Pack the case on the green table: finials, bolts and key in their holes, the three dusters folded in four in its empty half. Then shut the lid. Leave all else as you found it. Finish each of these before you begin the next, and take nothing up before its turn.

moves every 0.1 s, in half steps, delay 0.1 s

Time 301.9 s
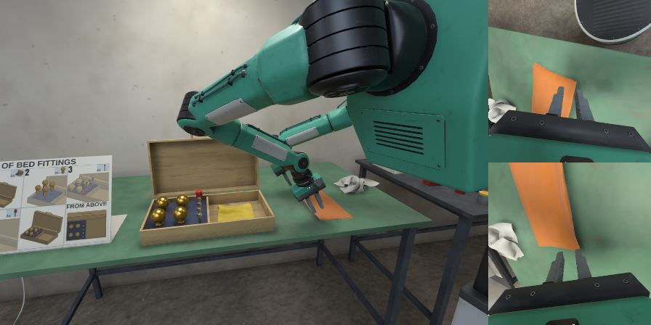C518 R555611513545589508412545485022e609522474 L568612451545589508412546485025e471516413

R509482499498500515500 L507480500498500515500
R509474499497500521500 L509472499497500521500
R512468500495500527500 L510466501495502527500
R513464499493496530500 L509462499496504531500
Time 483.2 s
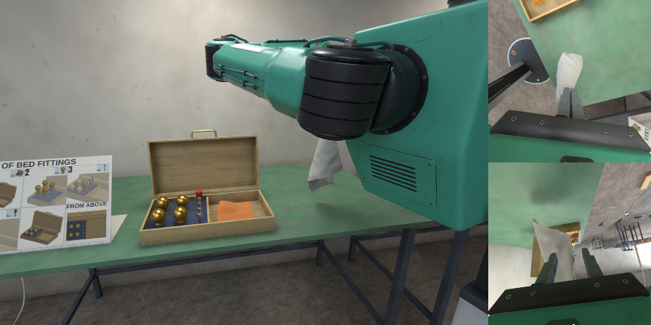C518 R604573465415550485517500401046e732512443 L570530474508600497535500594001e487483427

R466494491
R464496492e475506532
R464498492
R463500490
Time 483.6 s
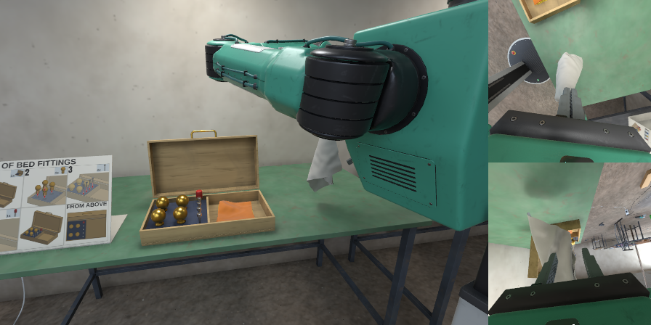C518 R597572464415550485517500402046e728514449 L570530474508600497535500594001e487482427

R466504491
R469508491
R471510492
R474510493
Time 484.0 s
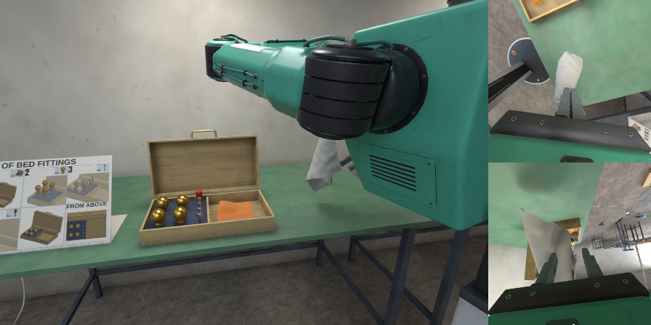C518 R590574463415550485517499402046e723516454 L570531474508600497535500594001e487482427

R480508494
R484506494
hold
hold
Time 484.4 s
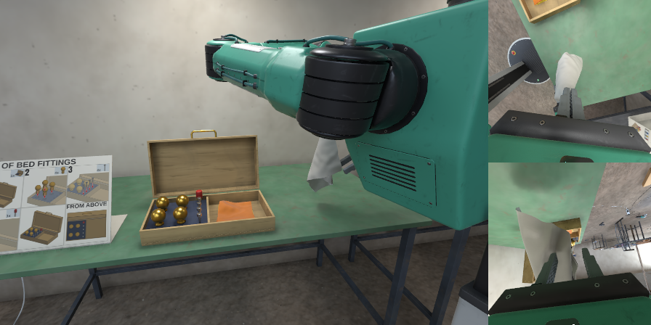C518 R586575462415550485517500402046e721517457 L570531475508600497535500594001e487482427

hold
hold
hold
hold
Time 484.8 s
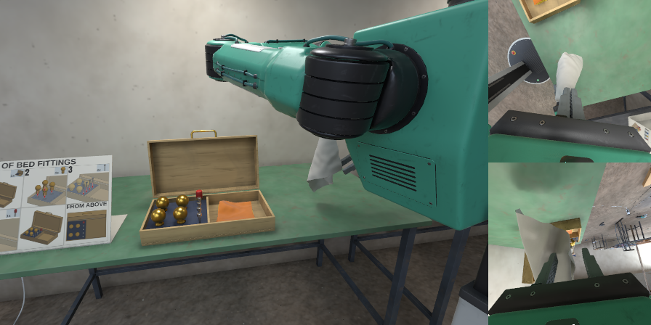C518 R586575462415550485517500402046e721517457 L570530474508600497535500594001e487482427

hold
hold
hold
hold
